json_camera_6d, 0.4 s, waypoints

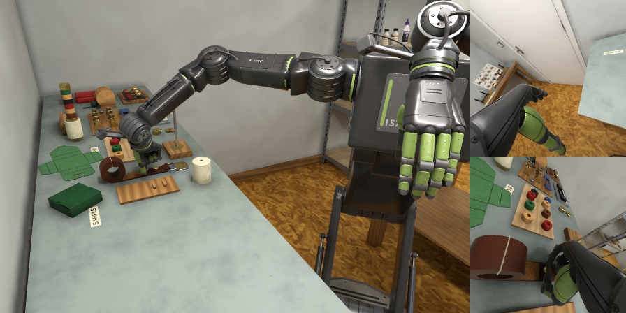R -287 48 1076, -1 89 46, -2 -46 89, 4, tips 15 33 106, 20 61 108, 7 44 66, -10 40 59, -21 40 54. L 265 19 523, -1 89 45, 32 -43 85, 96, tips 15 12 123, 21 -106 124, 4 -106 125, -13 -107 122, -28 -104 102. Base. Camera 1400, 1 -89 -45
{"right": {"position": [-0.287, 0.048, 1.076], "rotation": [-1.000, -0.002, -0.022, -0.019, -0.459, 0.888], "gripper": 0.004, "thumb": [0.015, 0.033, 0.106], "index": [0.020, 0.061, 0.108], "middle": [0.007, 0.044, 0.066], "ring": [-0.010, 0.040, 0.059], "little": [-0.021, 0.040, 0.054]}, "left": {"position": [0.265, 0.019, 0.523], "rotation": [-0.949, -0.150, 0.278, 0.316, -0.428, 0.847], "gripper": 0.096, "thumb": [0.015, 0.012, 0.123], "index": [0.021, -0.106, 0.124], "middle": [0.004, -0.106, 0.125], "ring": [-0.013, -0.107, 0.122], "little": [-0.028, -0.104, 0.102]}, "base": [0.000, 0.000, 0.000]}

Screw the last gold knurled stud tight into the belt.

{"right": {"position": [-0.285, 0.052, 1.074], "rotation": [-0.865, -0.237, 0.442, 0.502, -0.397, 0.769], "gripper": 0.000, "thumb": [0.021, 0.048, 0.098], "index": [0.021, 0.046, 0.099], "middle": [0.007, 0.045, 0.063], "ring": [-0.011, 0.042, 0.056], "little": [-0.021, 0.041, 0.052]}, "left": {"position": [0.266, 0.019, 0.523], "rotation": [-0.949, -0.149, 0.278, 0.316, -0.428, 0.847], "gripper": 0.096, "thumb": [0.015, 0.012, 0.123], "index": [0.021, -0.106, 0.124], "middle": [0.004, -0.106, 0.125], "ring": [-0.013, -0.107, 0.122], "little": [-0.028, -0.104, 0.102]}, "base": [0.000, 0.000, 0.000]}
